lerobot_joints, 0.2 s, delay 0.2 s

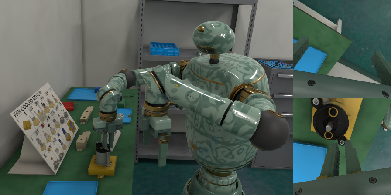R joints 96 10 -85 78 -135 114 112, 549 -16 129, 0 -1 -100, -99 -13 0, 12. L joints 116 58 -86 108 148 -128 98, 480 287 269, 0 0 -100, 0 100 0, 110. Torso joints 234. Base. Camera 749 907 672, -34 -88 -33, -94 34 5
{"right_j1.pos": 96.0, "right_j2.pos": 10.2, "right_j3.pos": -84.7, "right_j4.pos": 77.5, "right_j5.pos": -134.8, "right_j6.pos": 113.6, "right_j7.pos": 111.9, "right_grip.pos": 11, "left_j1.pos": 116.4, "left_j2.pos": 57.6, "left_j3.pos": -86.0, "left_j4.pos": 107.8, "left_j5.pos": 148.1, "left_j6.pos": -128.5, "left_j7.pos": 97.9, "left_grip.pos": 100, "t1.pos": 234.0, "forward.pos": 0.0, "left.pos": 0.0, "turn_left.pos": 0.0}

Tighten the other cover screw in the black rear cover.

{"right_j1.pos": 103.2, "right_j2.pos": 12.3, "right_j3.pos": -90.3, "right_j4.pos": 78.1, "right_j5.pos": -125.0, "right_j6.pos": 109.5, "right_j7.pos": 67.4, "right_grip.pos": 11, "left_j1.pos": 116.4, "left_j2.pos": 57.5, "left_j3.pos": -86.0, "left_j4.pos": 107.8, "left_j5.pos": 148.0, "left_j6.pos": -128.4, "left_j7.pos": 97.9, "left_grip.pos": 100, "t1.pos": 234.0, "forward.pos": 0.0, "left.pos": -0.1, "turn_left.pos": 0.0}
